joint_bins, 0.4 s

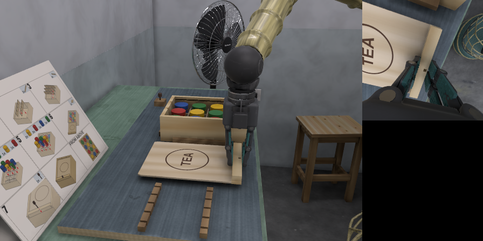R joints 112 -20 61 74 -57 -63 159, 613 421 58, 0 1 -100, -98 -21 0, 22. Torso joints 596. Base. Camera 468 1185 469, 33 -86 -38, -93 -36 -1

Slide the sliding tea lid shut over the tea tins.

139 134 138 134 132 120 129 0 129 128 128 128
